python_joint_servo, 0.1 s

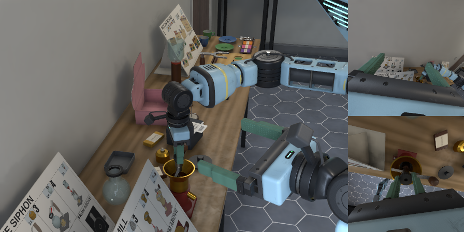R joints 99 20 -93 63 90 -86 -161, 579 -148 1003, -1 -1 -100, 41 -91 0, 31. L joints 44 58 30 131 -95 75 23, 380 362 1401, 89 -46 -7, -44 -88 16, 110. Torso joints 505. Base. Camera 324 950 1792, 21 -84 -50, -97 -23 -2
right.servo_j([1.720, 0.345, -1.627, 1.107, 1.571, -1.503, -2.804])
right.gripper.move(0.031)
left.servo_j([0.768, 1.019, 0.530, 2.289, -1.659, 1.311, 0.408])
left.gripper.move(0.110)
torso.move(0.505)
base.move(0.000, 0.000, 0.000)

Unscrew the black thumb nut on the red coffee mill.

right.servo_j([1.715, 0.346, -1.618, 1.106, 1.566, -1.507, -2.605])
right.gripper.move(0.043)
